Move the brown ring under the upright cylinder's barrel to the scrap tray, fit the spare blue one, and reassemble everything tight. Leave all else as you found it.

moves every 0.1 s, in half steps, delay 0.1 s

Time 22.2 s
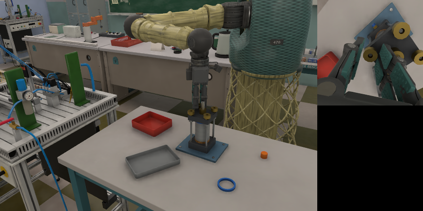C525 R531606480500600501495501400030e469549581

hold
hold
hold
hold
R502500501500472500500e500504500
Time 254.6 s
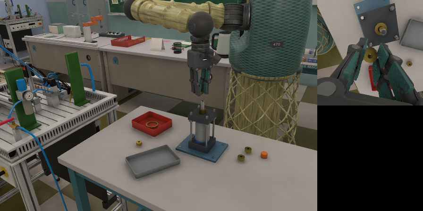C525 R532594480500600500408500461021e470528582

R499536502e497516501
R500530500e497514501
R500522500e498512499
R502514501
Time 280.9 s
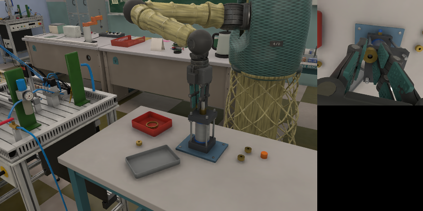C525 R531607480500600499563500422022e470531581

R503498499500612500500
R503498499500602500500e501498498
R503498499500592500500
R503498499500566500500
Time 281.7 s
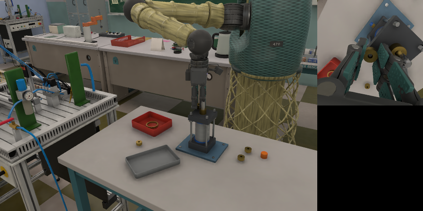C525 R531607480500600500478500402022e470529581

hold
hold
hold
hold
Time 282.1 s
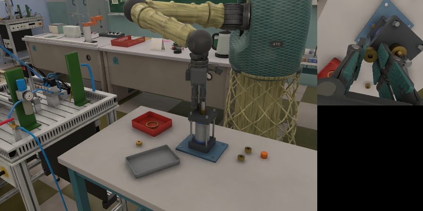C525 R531607480500600500477500403022e470529581

hold
hold
hold
hold
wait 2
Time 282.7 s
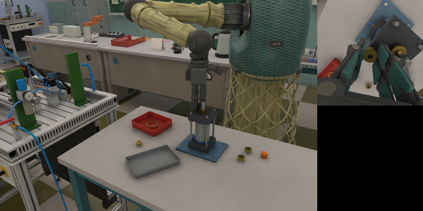C525 R531607480500600500476500403022e470529581

hold
hold
R503498499501502498510
R503498499501502498508
hold
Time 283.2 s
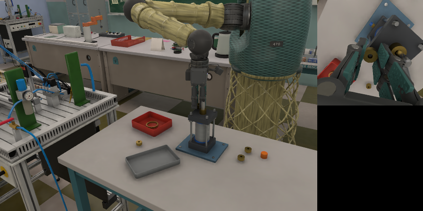C525 R531607480500600500476500403028e470529581

R501500498500502500500
R500498500
R502486501
R502468501500498500504e499498504
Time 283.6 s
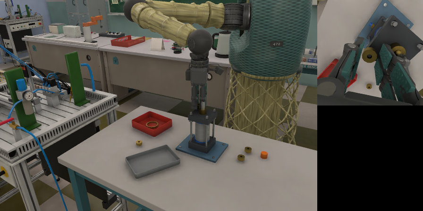C525 R531606480500600500475500403030e471529581

R505446496500490500500e501490503
R511434490500478500500e505478496
R528440475500452500500e514474471
R545458457500424500500e523480446
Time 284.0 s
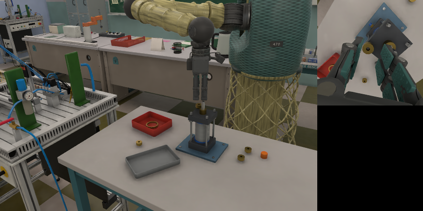C525 R533595478500600500487500401034e471526581

R560482441500408500500e531484427
R566506436500400500503e536496416
R568522437500396500500e539502415
R564534439500396500500e538512420
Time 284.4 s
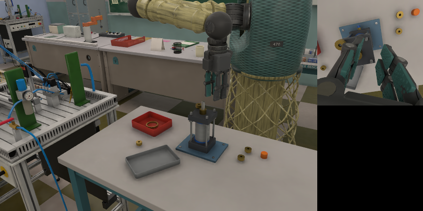C525 R547594464500600501563500422037e480523561

R559548443498396499500e535522428
R554560447498396499504e538524431
R546572456498396499500e530536443
R537580465498396499500e527540451
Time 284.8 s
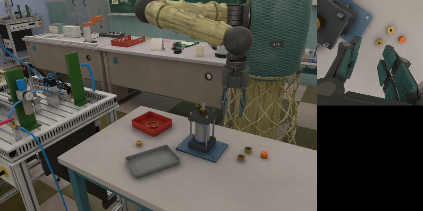C525 R558604454500600501598500480041e486527549

R529588474498396499500e521544461
R522590481498398499500e514548471
R512582489498414499500e511538479
R506574494498434499500e505538489
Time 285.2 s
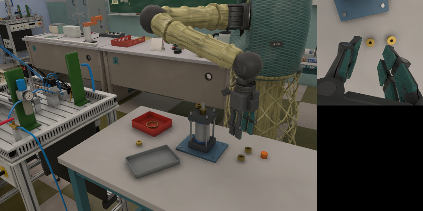C525 R564622448500600501585499553041e492536540

R501552498497460501500
R500534500497482501500
R502522501498494499500
R502516501500498500500
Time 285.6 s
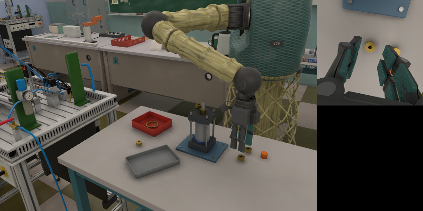C525 R564633448500600500568500574041e493542537

hold
R500502500500500500500
hold
hold
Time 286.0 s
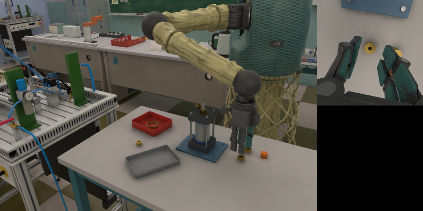C525 R564635448500600500567500574041e493543537

R503512499
R506526499
R506536499
R506538499e503524495
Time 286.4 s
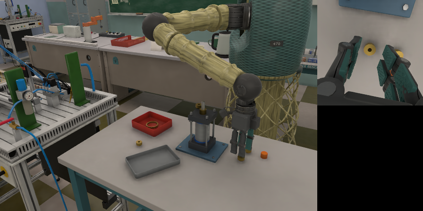C525 R565640447500600500567500574041e494545536

R503532499
R500524500
R500516500
R502510501
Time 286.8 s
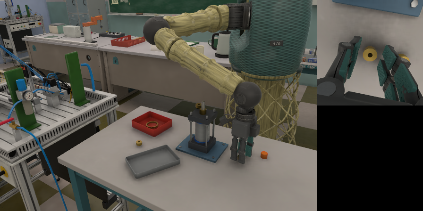C525 R565645447500600500567500574041e495548535

hold
hold
R500500500500500500469
hold
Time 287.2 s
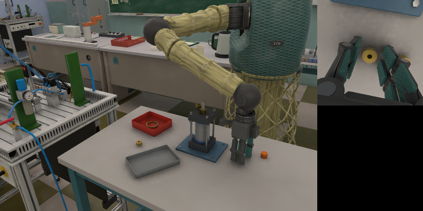C525 R565646447500600500567500574041e495548535

hold
hold
hold
hold
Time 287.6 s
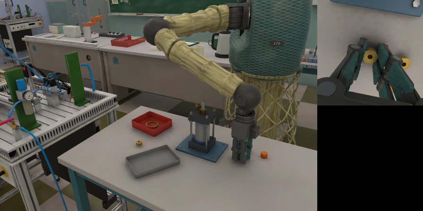C525 R565646447500600500567500574022e495548535

R503482499
R500460500500494500500
R496438502500468500500e491474513
R492422504500440500500e486472517
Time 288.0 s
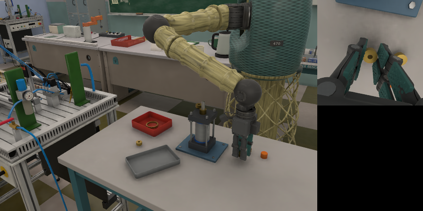C525 R565640447500600500564500577022e494546535

R487420506500420500500e483472522
R482422505500410500500e487462520
R479434510500404500500e484474525
R475430510500402500500e481476528
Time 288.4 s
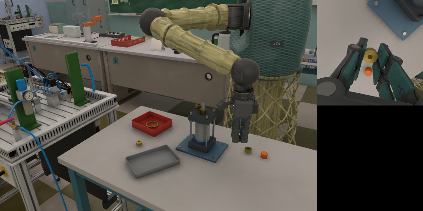C525 R561622449500600499498501600022e490538541

R468432512500402500500e479478532
R465432513500402500500e483476530
R462436514502404501500e482480531
R462440514500406500500e482486531
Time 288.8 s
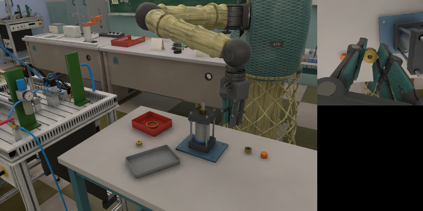C525 R553607452500600500432500573022e486533548

R460442514500406500500e481486533
R459444516500406500500e481490533
R459444516500406500500e481486536
R457452518500412500500e484492532
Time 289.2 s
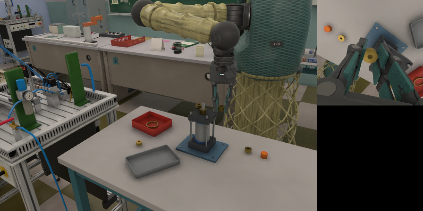C525 R544595455501600500401501511022e481530556

R456458516502420501500e484496532
R463476512500444500500
R476498508500470500500
R488512504500486500500
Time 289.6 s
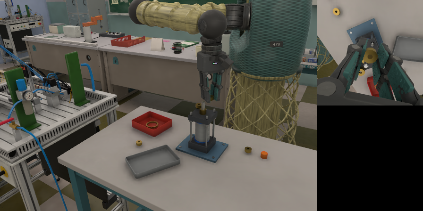C525 R537590458501600500405501470022e479530561

R496512502
R499506502
R502502501
hold
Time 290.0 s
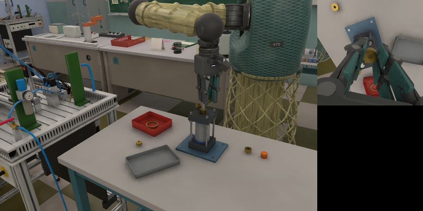C525 R535592458501600500406501466022e478531563

hold
R501510498
R501524498
R501534498
R501534498
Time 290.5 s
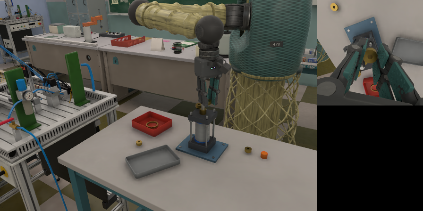C525 R535594458501600500406501467022e478532562

R503528499e499514497
R502522501e499516497
R502514501
R503510499
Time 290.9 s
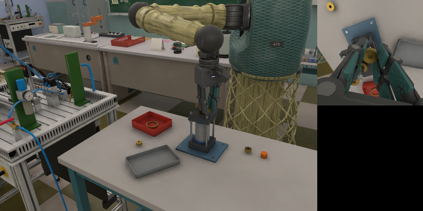C525 R535601458501600500406501467022e478534562

R503508499499502502500
R500508500500508500500
R500508500500522500500
R502508501500540500500
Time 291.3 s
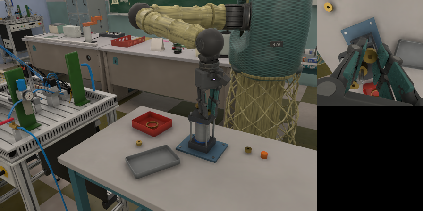C525 R536603457500600500405500469022e478535562

R502510501502564501500e500502500
R502510501502584501500e501508496
R502512501500596500500e499502502
R500512500500602500500e501500498
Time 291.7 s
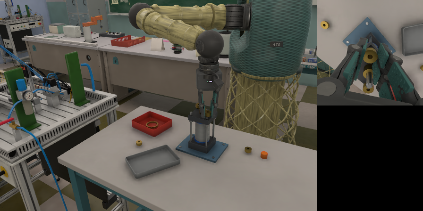C525 R536604458500600500403500522022e478535561

R499512502502604501500e500502500
R502512501501604498500
R502512501500606500500e500498500
R501512503500604500500e500502500
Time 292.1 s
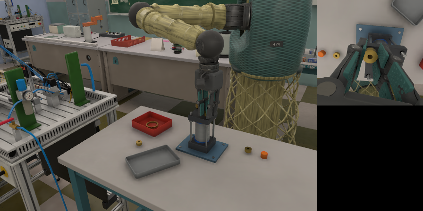C525 R536604457500600500439500579022e478534561

R500512500501604498500e500502500
R500512500501604498500e501500498
R500512500502604501500e501498498
R502512501502604501500e501498498
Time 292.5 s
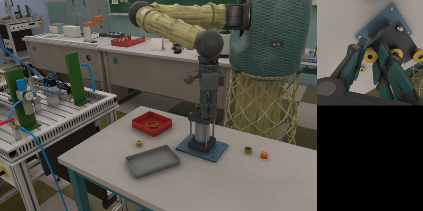C525 R536604458500600499522500598022e478533561

R500512500500604500500e501500498
R500514500500606500500
R501514503501606498500e500500500
R501514503501604498500e499500502
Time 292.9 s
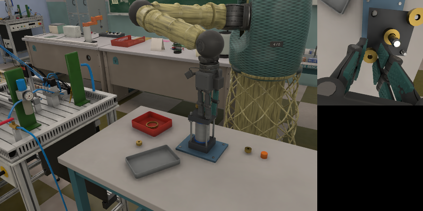C525 R536604458500600499584500554022e478531561

R500514500500604500500e500500500
R500514500502604501500e500498500
R500514500503604499500e500498500
R500514500501606498500e501500498
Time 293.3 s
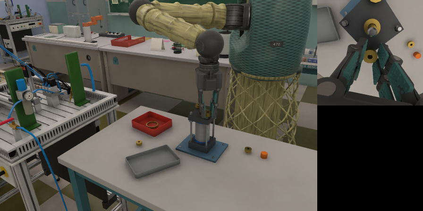C525 R536604458500600500598500479022e479530561

R500514500500606500500
R501514503502606501500e501498498
R501514503502606501500e500500500
R500514500500604500500e501500498
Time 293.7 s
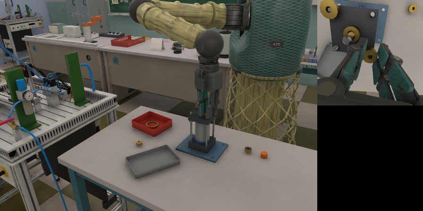C525 R536604458500600500562500422022e479529561

R500514500500602500500e501498498
R499514502501590498500e501498498
R499514502501572498500e500500500
R499514502502542501500e500502500
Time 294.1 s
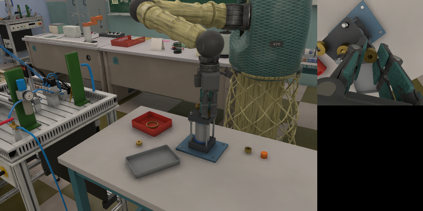C525 R536604458500600499487499401022e479527561

R500514500502516501500e501508496
Re499508497
hold
R499512502
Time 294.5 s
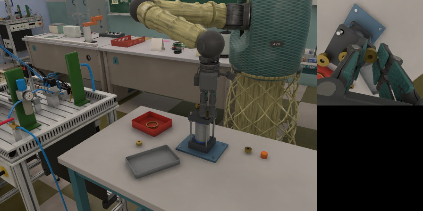C525 R536604458500600500474500403022e479528561

R499502502
R499488502
R500476500
R502470501
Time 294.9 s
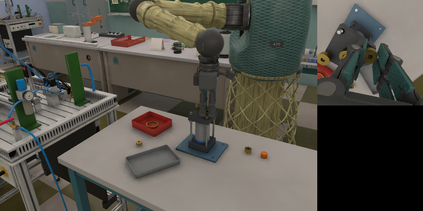C525 R535603458500600500474500403022e479527561

R502478501
R500486500
hold
hold
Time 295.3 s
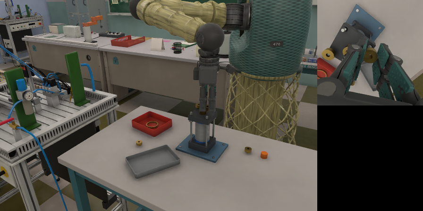C525 R535599458500600500475500403022e479525562

R503498499
hold
hold
hold
R502498501500464500500e497510501
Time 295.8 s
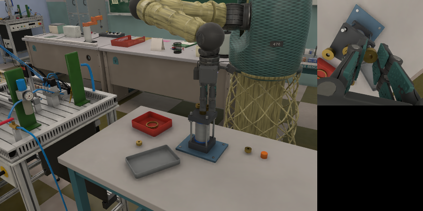C525 R536599458500600500475500403022e479525562

R502496501500428500500
R502496501500410500500
R502494501500404500500e499506502
R503494499500400500500
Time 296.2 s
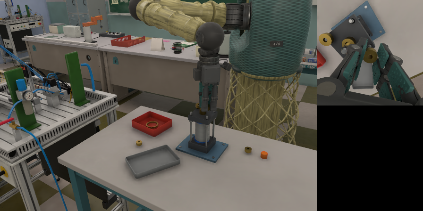C525 R535598458500600500518500402022e479525562

R500494500501400498500e498512499
R500494500500400500500
R502496501500400500500e498504503
R503494499500400500500
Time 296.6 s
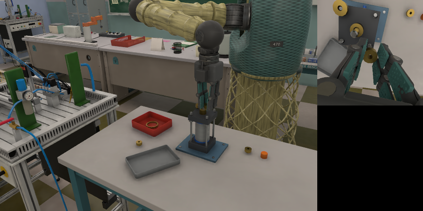C525 R535597458500600500586500449022e479527562

R503492499500400500500e499510497
R503492499500400500500e497510501
R502496501500398500500e498508499
R500496500500400500500
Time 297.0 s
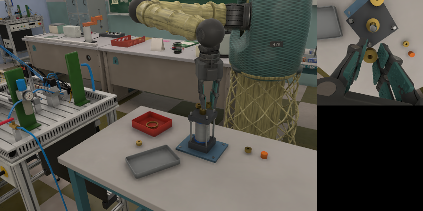C525 R536596458500600500599500513022e478529562

R500494500500400500500e499504502
R503492499498398499500
R502494501500400500500e498504503
R502494501500398500500
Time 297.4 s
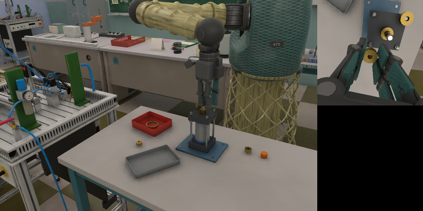C525 R536595458500600500563500578022e478529562

R502496501500398500500e499510497
R503494499500400500500
R500494500500400500500e499504502
R500494500500398500500
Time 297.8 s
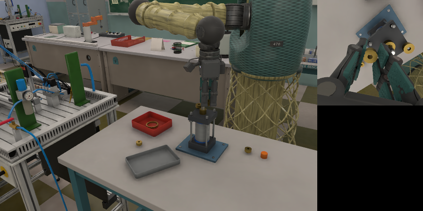C525 R536594458500600500492500600022e478531562

R502494501500400500500e498506503
R503494499500398500500
R502496501500398500500e499510497
R500492500500400500500
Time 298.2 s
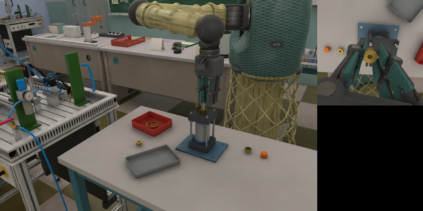C525 R536593458500600500425500566022e478531562

R500494500499400497500e498504503
R503494499501410498500
R503496499500422500500e499504502
R503496499500442500500
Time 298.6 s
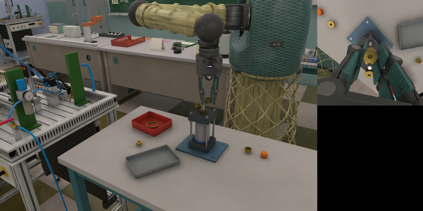C525 R535592458500600500400500500022e478532562

R502498501500460500500
R500496500500476500500
hold
hold
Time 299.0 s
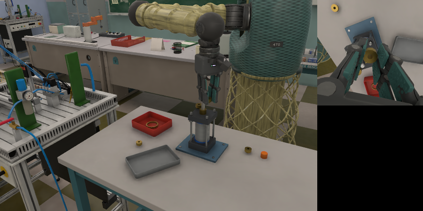C525 R535591458500600500406500467022e478532562

R502514501
R502528501e497514501
R502536501e496518502
R502538501e497518501
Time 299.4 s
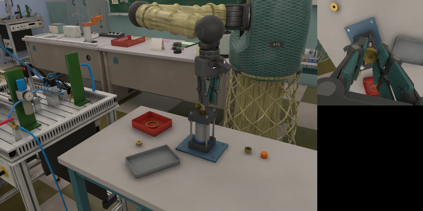C525 R535594458500600500406500466022e478533562

R502532501e497518501
R502524501e498512499
R502516501e499504502
R502510501
